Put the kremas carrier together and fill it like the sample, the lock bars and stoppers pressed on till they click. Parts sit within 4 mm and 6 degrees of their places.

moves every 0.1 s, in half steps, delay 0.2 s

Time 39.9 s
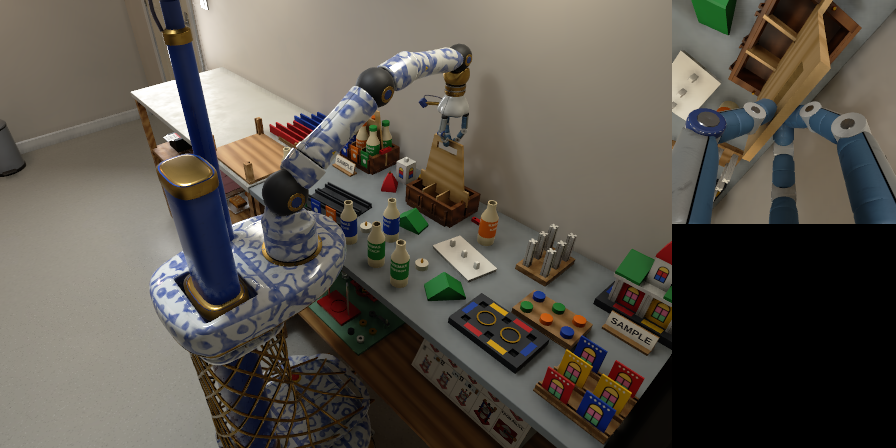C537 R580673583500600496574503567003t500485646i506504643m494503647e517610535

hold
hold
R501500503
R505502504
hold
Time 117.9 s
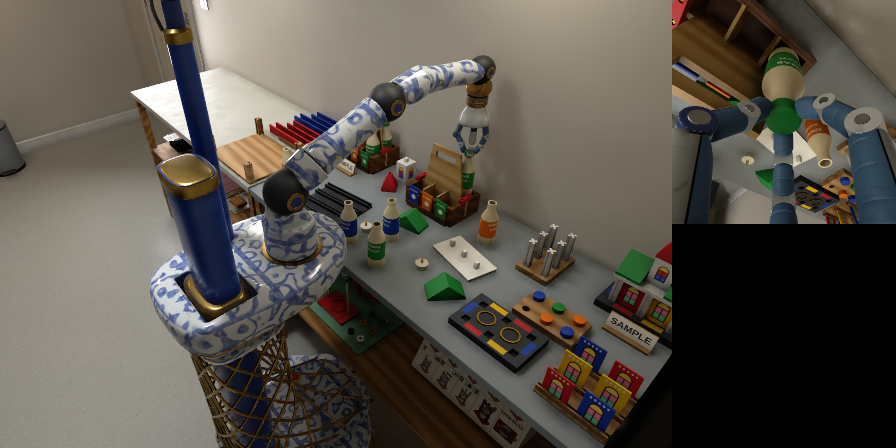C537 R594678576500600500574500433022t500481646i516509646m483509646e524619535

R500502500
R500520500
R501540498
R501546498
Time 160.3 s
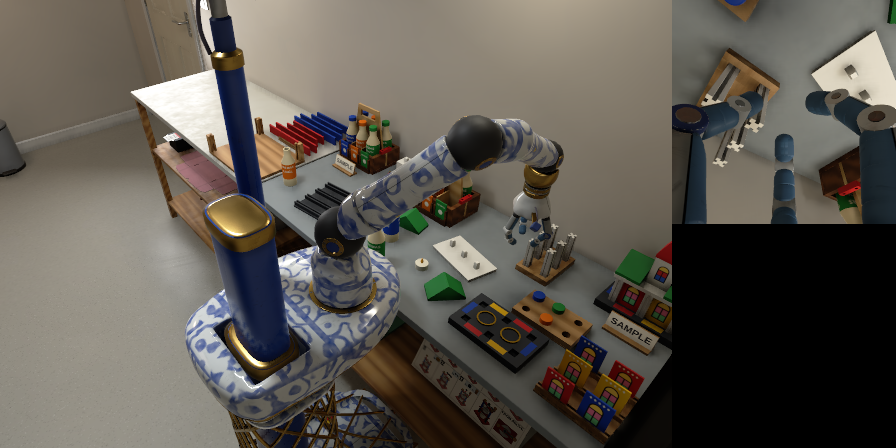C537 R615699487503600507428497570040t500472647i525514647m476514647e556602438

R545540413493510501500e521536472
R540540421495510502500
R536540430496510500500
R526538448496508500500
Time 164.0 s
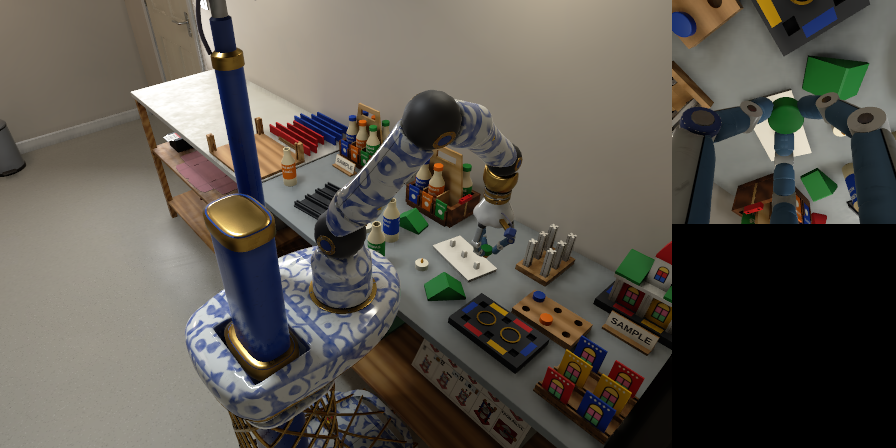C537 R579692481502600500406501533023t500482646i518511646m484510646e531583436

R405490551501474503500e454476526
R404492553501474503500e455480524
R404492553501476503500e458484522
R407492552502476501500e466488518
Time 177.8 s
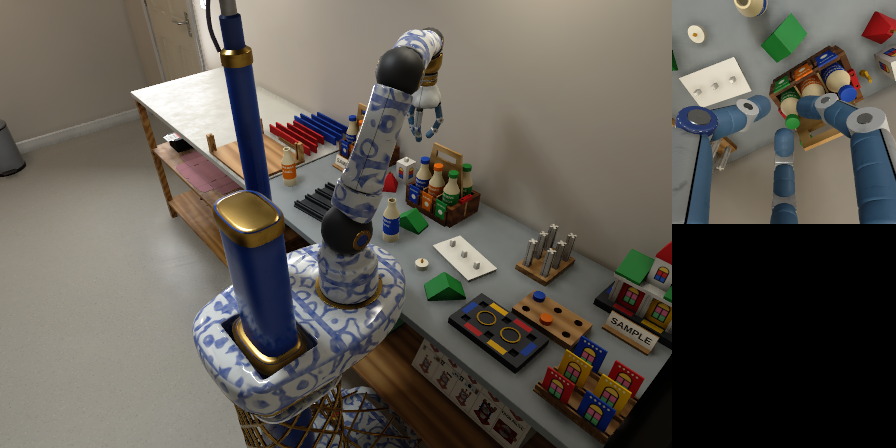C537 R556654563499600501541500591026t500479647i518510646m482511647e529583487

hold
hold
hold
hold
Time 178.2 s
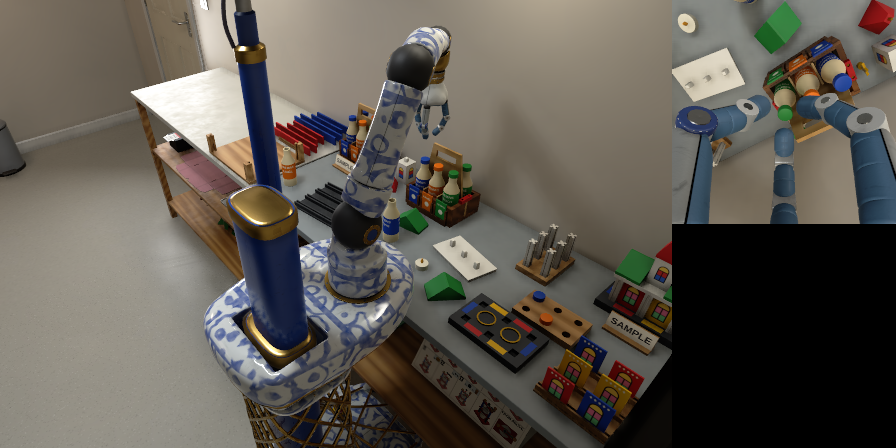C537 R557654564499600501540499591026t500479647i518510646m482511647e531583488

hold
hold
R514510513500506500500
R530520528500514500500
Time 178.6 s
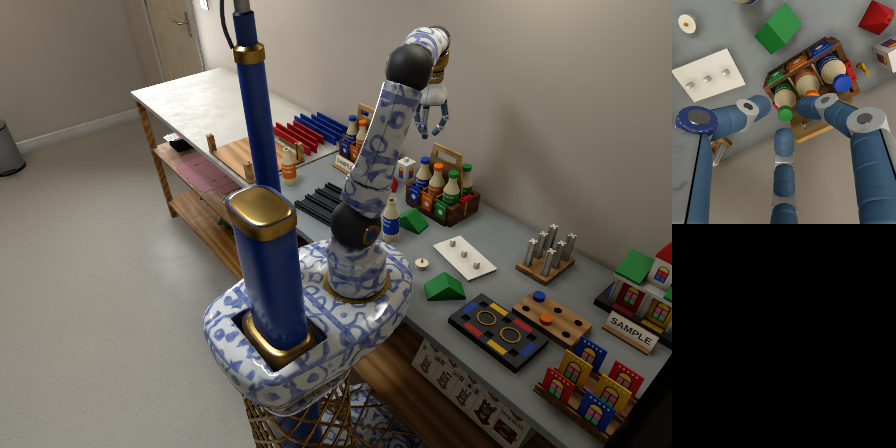C537 R558654564499600501540499591026t500479647i518510646m482511647e531583488

R543530542500522500500
R551534548500528500500
R554538551501530498500
R552540550501532498500
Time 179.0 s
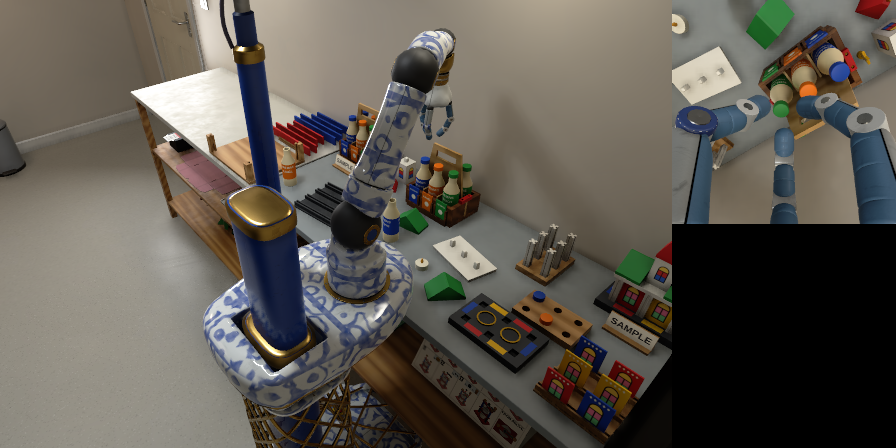C537 R565659571499600501552500586026t500479647i518510646m482511647e538590497

R547538544501532498500
R541538537501530498500
R530534528501526498500
R518528519501520498500
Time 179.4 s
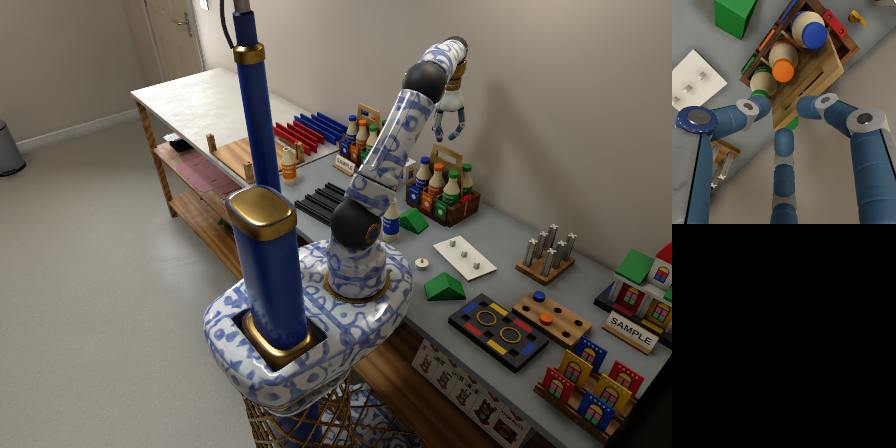C537 R576667581499600501570500571026t500479647i518510646m482511647e543601508

R510516507501512498500
R502506501
hold
hold
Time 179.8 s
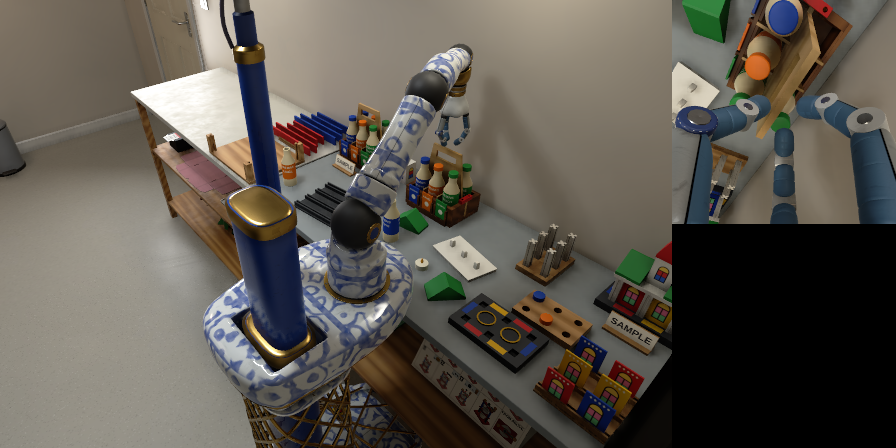C537 R580672584500600501579500561026t500479647i518510646m482511647e544605511

R501518503
R503536503499500502500t500503500i498499501m503498500
R503538503t500505500i497498501m505497500
R502530501t500505500i496498500
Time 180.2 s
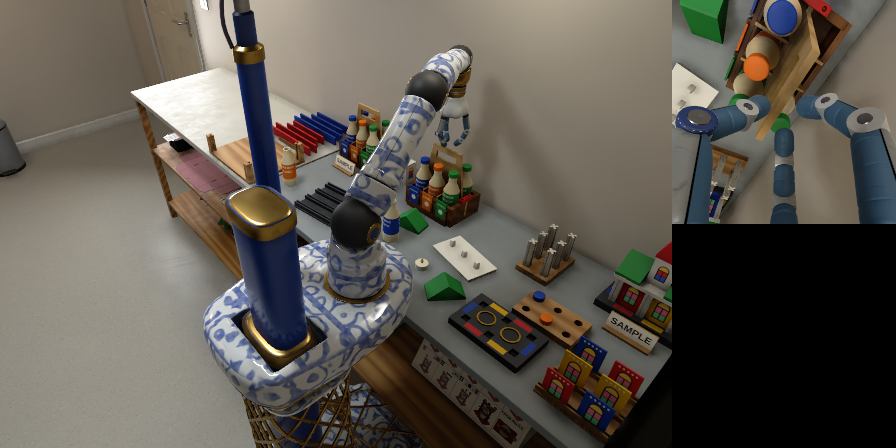C537 R580675584500600501579500562026t500479647i518510646m482511647e545606512

R499516497t500505500i495497500m505497500
Rt500505500i495497500m505497500
R500500500t500505500i495497500m505497500
Rt500500499i494497499m506496499
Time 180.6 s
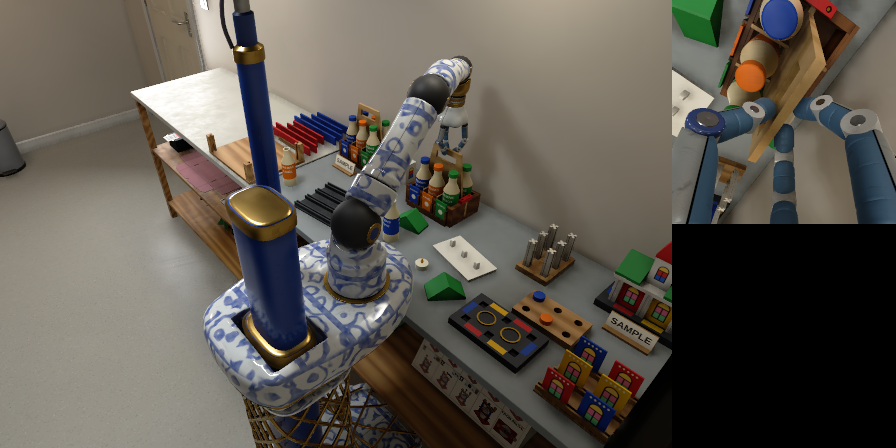C537 R580680585499600500579501562014t500485647i513508647m487508647e546607512

Ri499499499m506496499
Rt500500499m506495499
Rt500510496i490493494m510493493
Rt500526485i470482476m528483474
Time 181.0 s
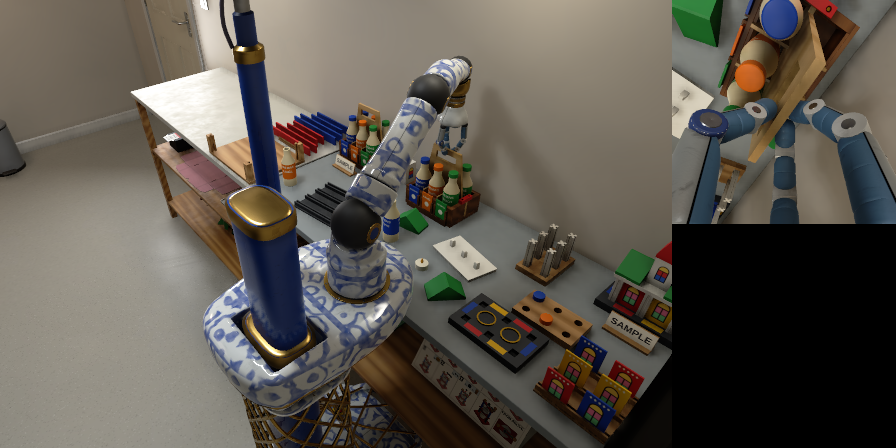C537 R580681585499600500579501562008t500484647i509506647m492506648e546607512

Rt500538471i459476455m539476452
Rt500541466i459475447m540475445
Ri460476448m540475446
Rt500539467
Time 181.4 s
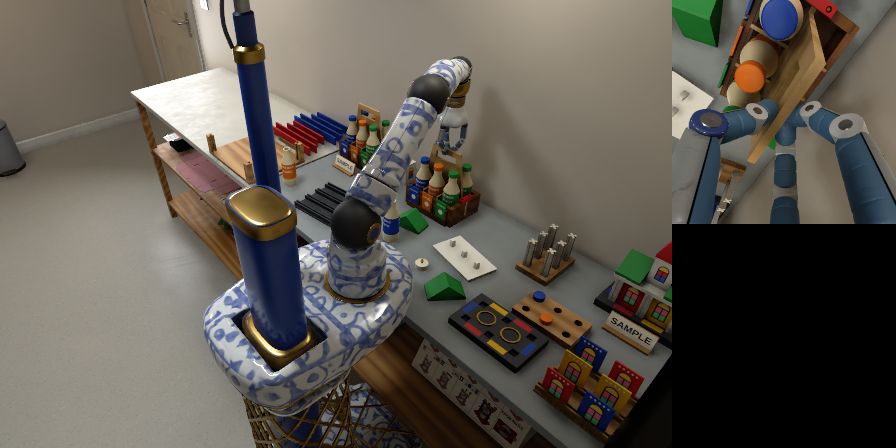C537 R580681585499600500579501562001t500487646i505504645m496504645e546607512

R501496498
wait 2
R498484499
R498474499
R499464497
R497460497
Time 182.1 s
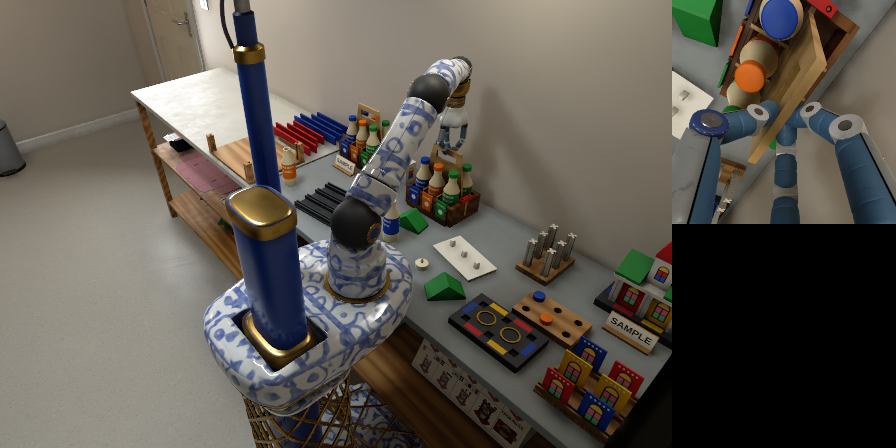C537 R580680585499600500579501562001t500487646i505505645m496505645e545607512

R491458492
R483468484
R480480481
R479486482
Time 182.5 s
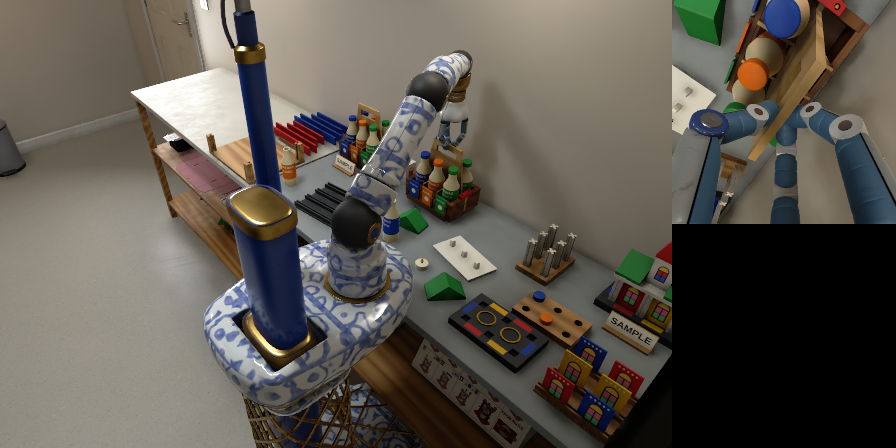C537 R579675584499600501579500562001t500487646i505505645m496505645e544603510

R481490483
R483492484
R489502489
R495508496
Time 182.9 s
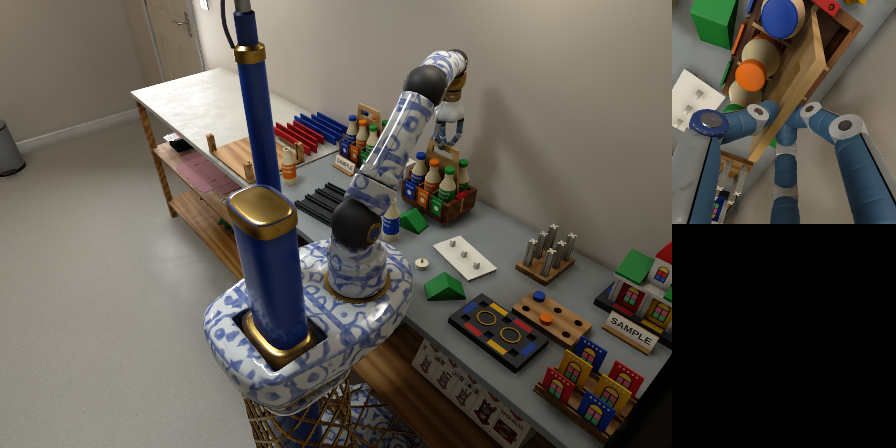C537 R575675581499600501579500562001t500487646i505505645m496505645e542599507

R497512497
R499508497
R500498496
R500504496t500531477i466479464m534478462
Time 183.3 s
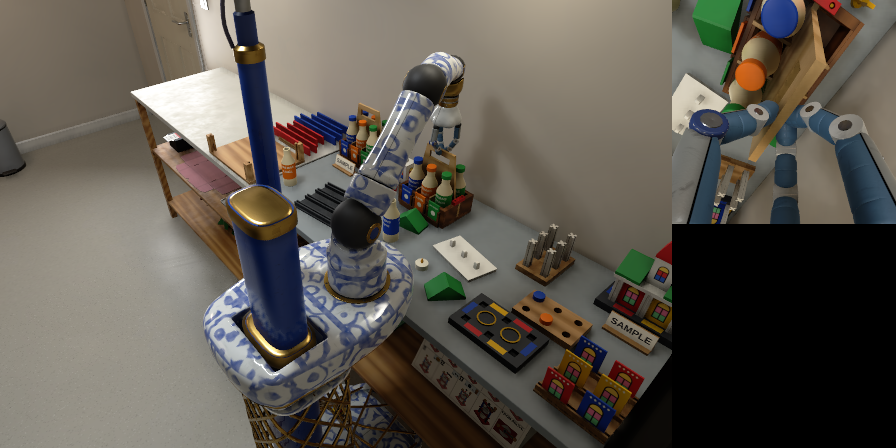C537 R574679580499600501579500562001t500487646i505505645m496505645e542599507

Rt500512494i486491491m514491490
Rt500499500i500500501m499500500
Rt500499500i501501500m499500500
Rt500499500m499500500
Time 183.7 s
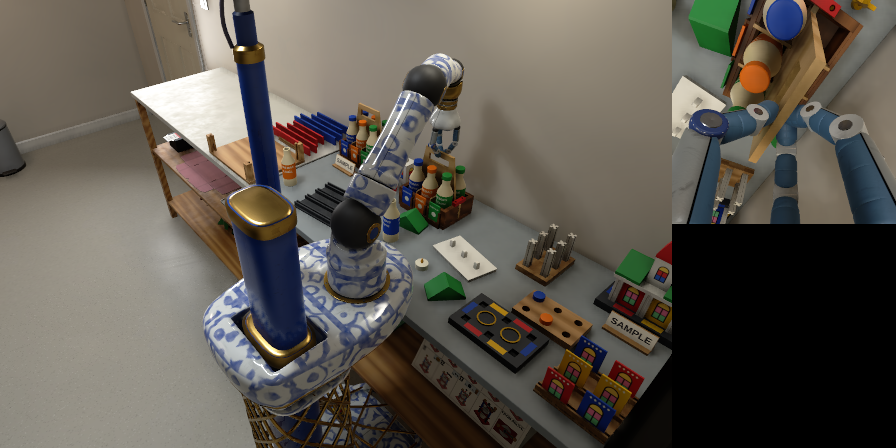C537 R573680581499600501579500562004t500486646i507505646m496506646e542600507

Rt500499499i500500498m499500499
Rt500497499i502501499m497501499
Rt500496499m497501499
Rt500498500m497501500
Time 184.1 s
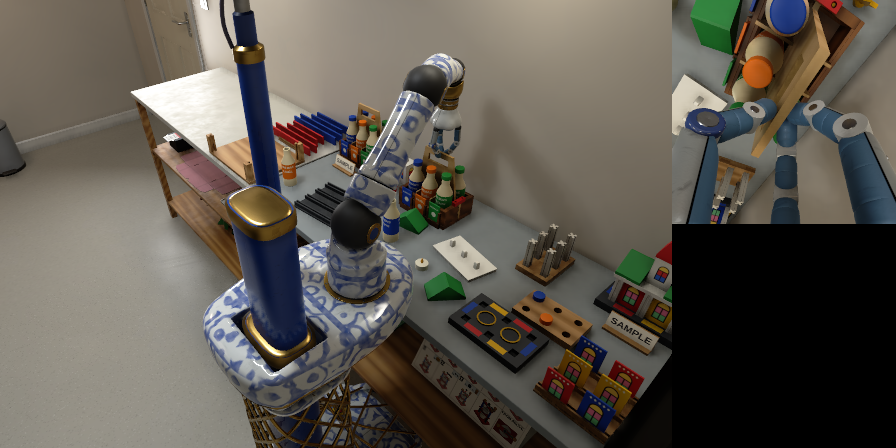C537 R574680580499600501579500562008t500484646i508507645m494507646e543600507

Rt500501500m499500500
Rt500503500m499500500
Rt500502501i504501501m495502501
hold
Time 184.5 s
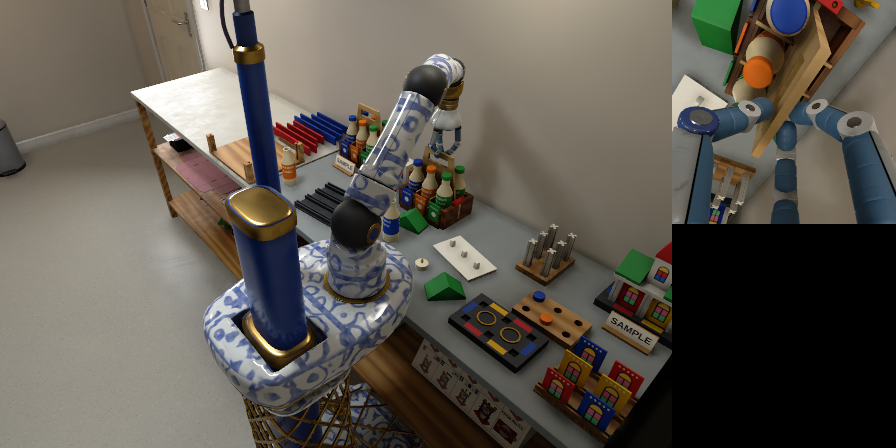C537 R574680580499600500579501562012t500483645i510508645m491508645e543600507

hold
R500474496t500499500i502501500m497500500
R502452486t500497500i503502500m496501500
R512458451500502500500t500492500i508504500m492503500e499468456
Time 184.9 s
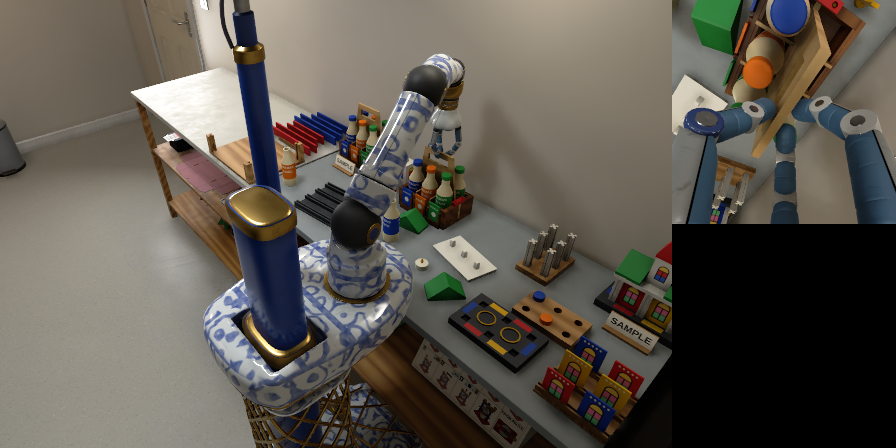C537 R574678579499600500579501562017t500483646i514509646m486509646e542599507

R524478417500504500500t500489501i510505501m490505501
R533494401500504500500t500492500
R534504399500504500500
R534514399m498501500
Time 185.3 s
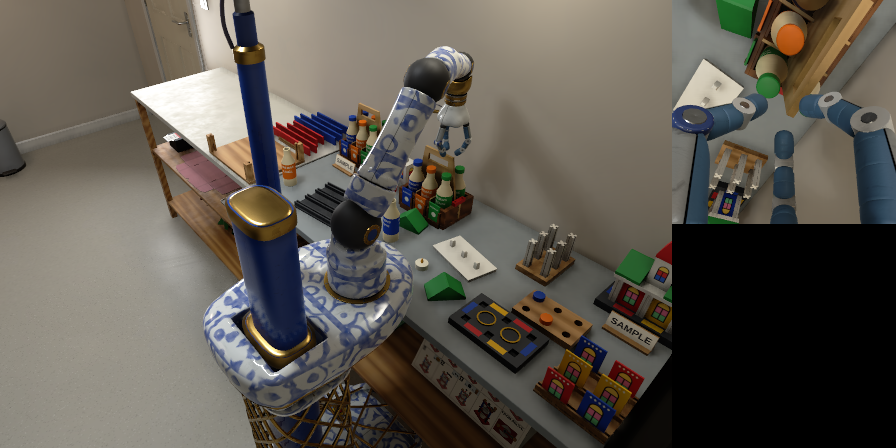C537 R579673561500600501580500560038t500473647i523513647m476514647e541590494

R537522398497504501500t500499500
R536528400497504501500
R536532405500504500500
R534532404500504500500
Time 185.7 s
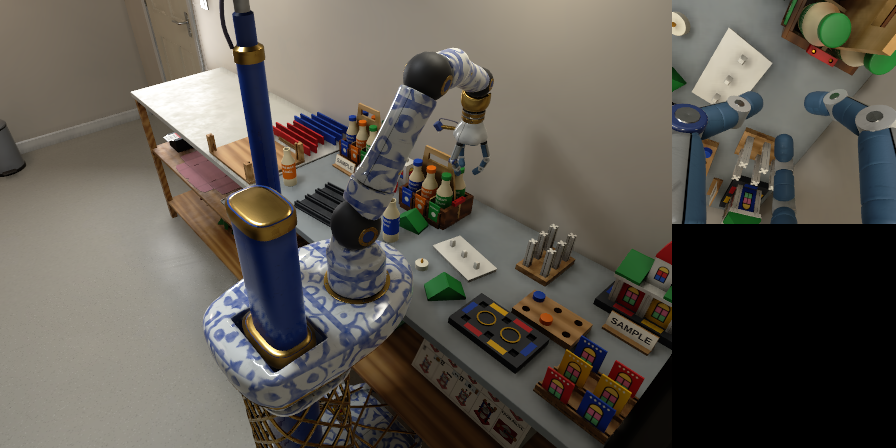C537 R586677542500600501582500558040t500472647i524514647m475514647e539585483

R535532402
R537532403498504499500
R536532405
R535532402500504500500
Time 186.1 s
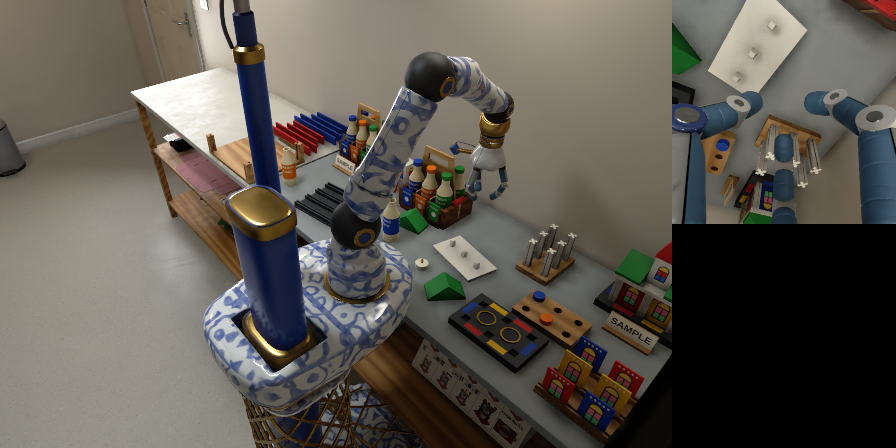C537 R593685521500600501583500556040t500472647i524514647m475514647e539583475

R534532404
R535532402498504499500
R536534405498504499500
R535534406e526512463
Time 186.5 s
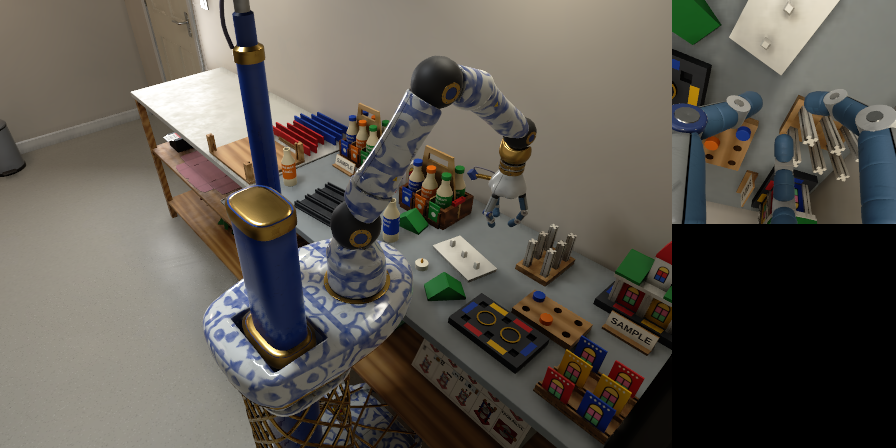C537 R601692499500600501585500553040t500471647i524514647m475514647e542583468

R534536406500502500500
R534538404500504500500
R534538406498504499500
R533538407499504497500
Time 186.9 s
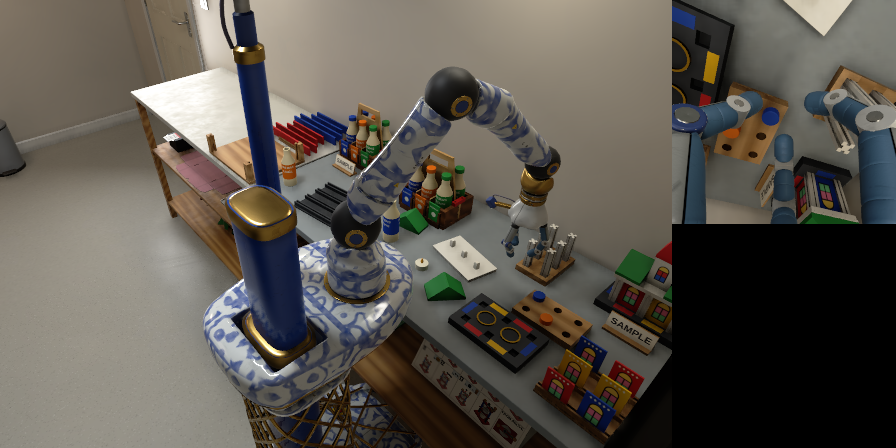C537 R609701475500600501586500551040t500471647i524514647m475514647e549587460

R533538407499504497500
R531538416
R528538425498504499500
R519536445
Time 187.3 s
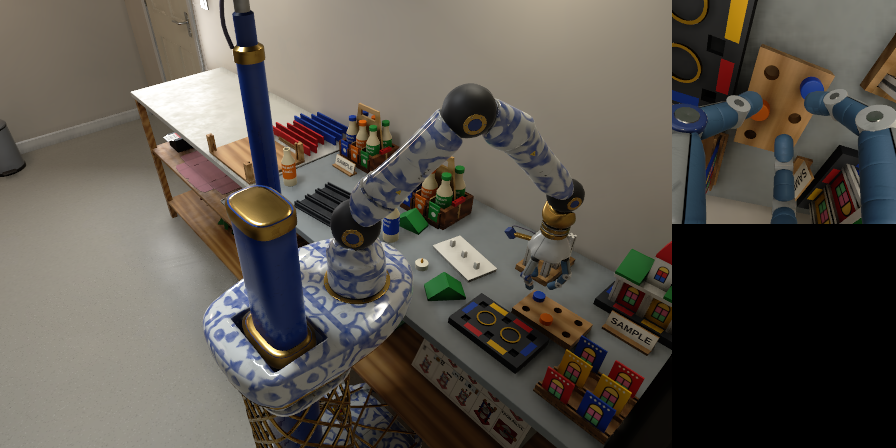C537 R616709458500600501587499549040t500471647i524514647m475514647e556592452

R510532465
R504520484
hold
hold
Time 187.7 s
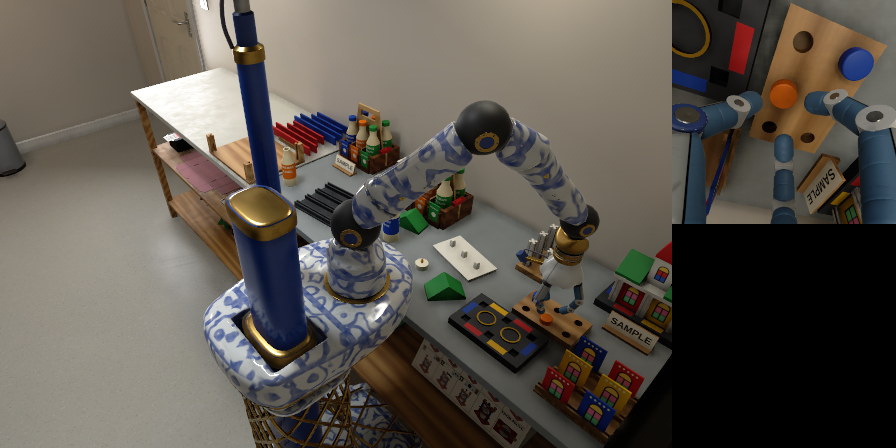C537 R618715449500600500588500548040t500471647i524514647m475514647e560597448

hold
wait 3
R502500501
hold
hold
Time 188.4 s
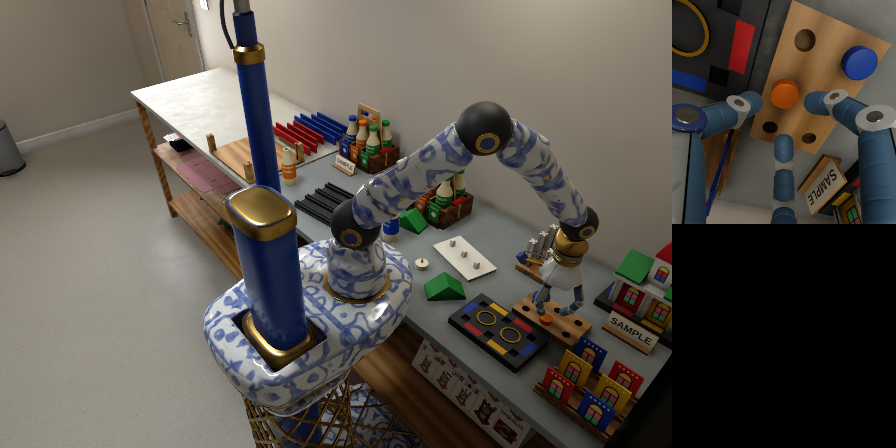C537 R619715449501600500588499548040t500471647i524514647m475514647e560597448

hold
R497524501
R497548501t500503500i497498500m503498500
R500550500503500499500t500505500i495497500m505497500
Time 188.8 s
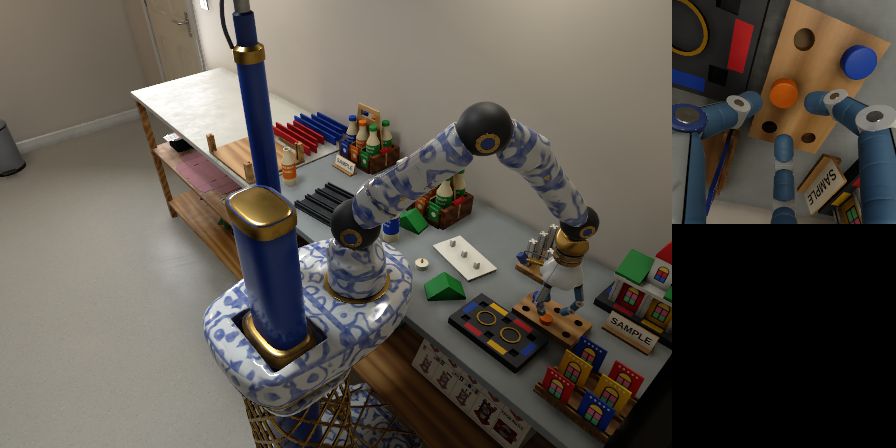C537 R618718449501600500588499548040t500471647i524514647m475514647e561598448

R500538500t500505500
R498520499t500505500i495497500m505497500
Rt500505500i495497500m505497500
Rt500505500i495497500
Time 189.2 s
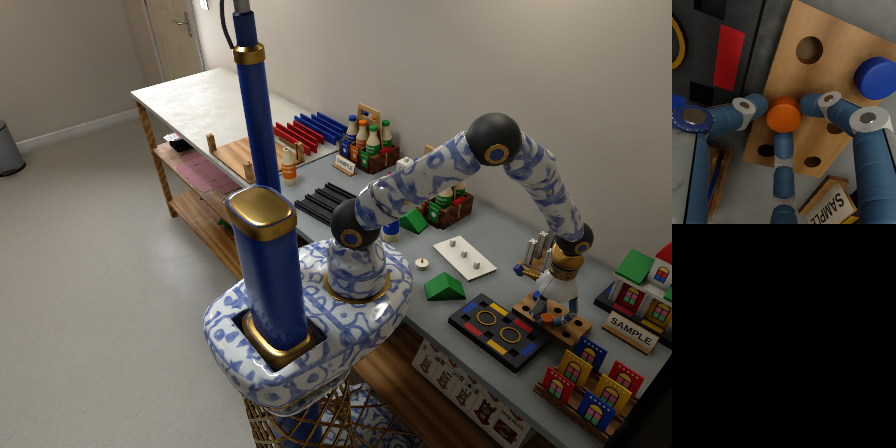C537 R619726449501600501588498548029t500477647i519511647m480511647e565602447

Rt500501500i499499500m501500500
Rt500505497i492496496m508496496
Rt500511495i486492492m514492492
Rt500514493i482489489m519489490
Rm518490491
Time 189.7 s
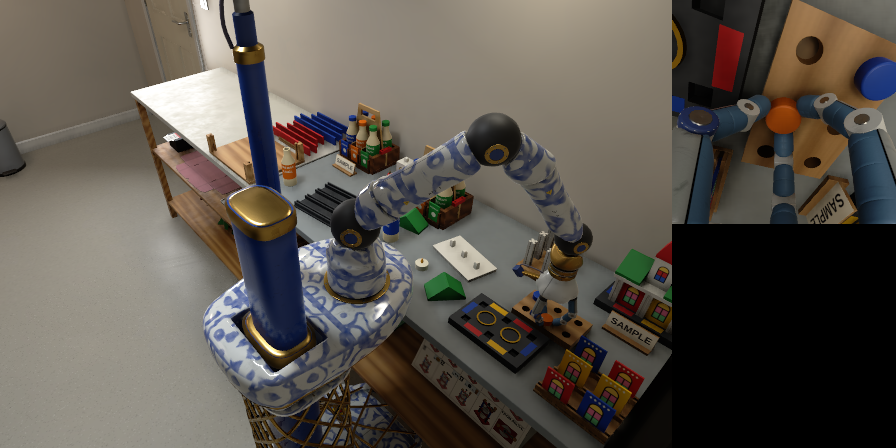C537 R618726450501600501588498548024t500479646i517510647m482510647e565602447

R500496500m517490491
R499474502i483490491
R495448507
R475432524
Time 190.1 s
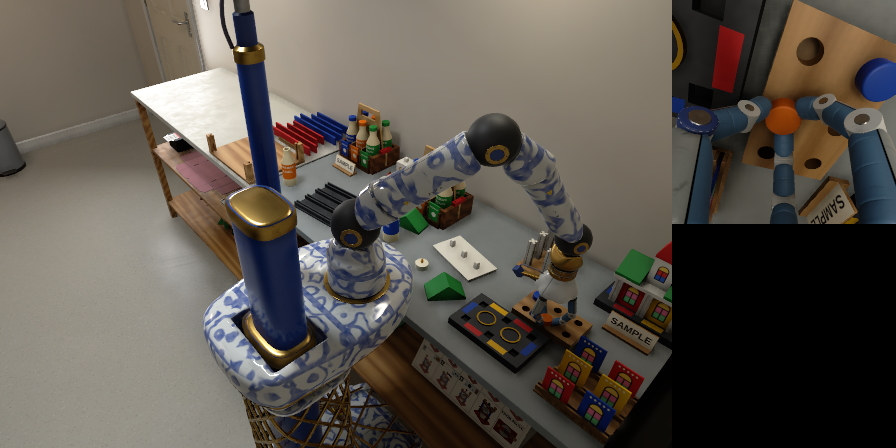C537 R618725450501600501588499548023t500480646i516509646m483510646e564601447

R455430544499502502500
R441434557
R434442563499502502500
R431446564
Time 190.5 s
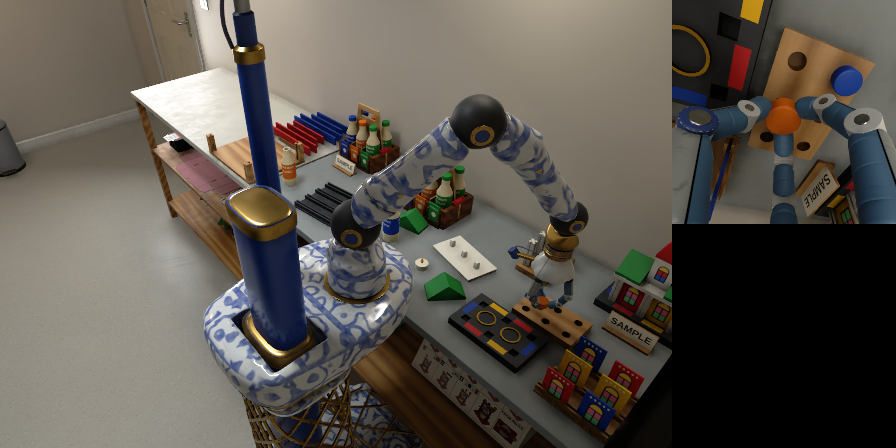C537 R610709458501600501588499547023t500480646i516510646m483510646e552589453

R431446566501502503500
R428450567
R426456566501502503500
R425464570
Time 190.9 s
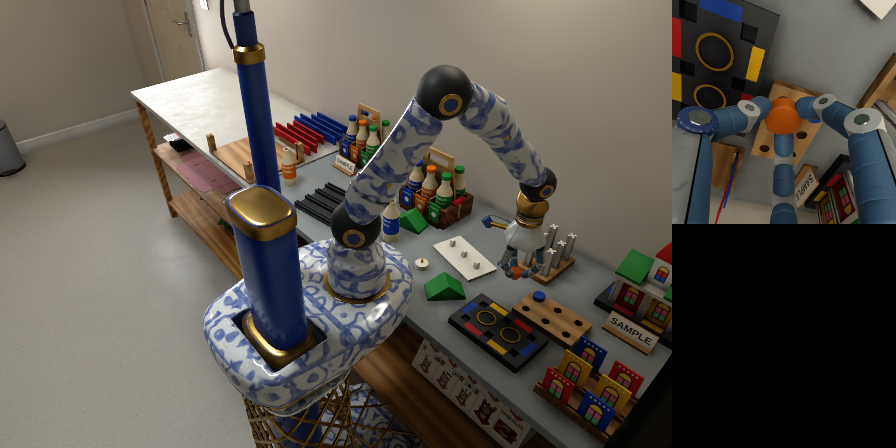C537 R595698472501600500589499546023t500480646i516510646m483510646e536580459

R421474573499502502500
R420482575
R420488575502502501500
R419494572
